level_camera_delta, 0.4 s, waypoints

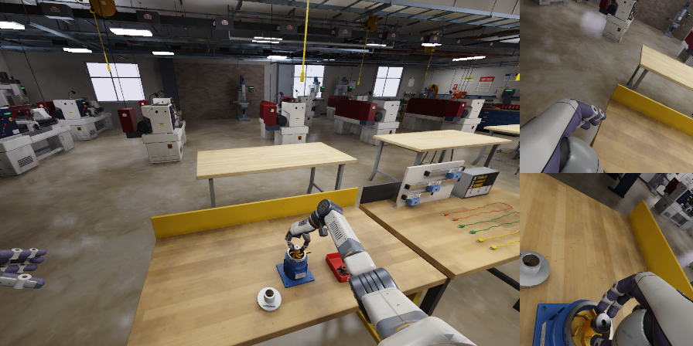R 159 627 649, 0 100 0, -96 0 29, 29, tips 14 25 124, 24 69 125, 6 69 125, -10 40 66, -21 39 59. L -440 329 285, 61 58 53, 72 -14 -68, 96, tips 15 12 123, 21 -106 124, 4 -106 125, -13 -107 122, -28 -104 102. Base. Camera 1643, 0 40 92, 100 0 0

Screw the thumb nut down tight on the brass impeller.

R500500500500500500492t501504500i500496500m500496500r500500500l500500500 L500500500 B500500500
